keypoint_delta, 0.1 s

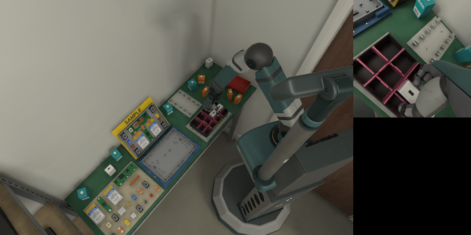R 157 1275 730, 43 83 -35, -64 55 54, 31, tips 16 23 123, 23 66 96, 5 71 101. Base. Camera 2134, -4 87 49, 100 5 0

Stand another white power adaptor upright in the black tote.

R499487503498503504503498498t500500500i500500500m500499500 B500500500
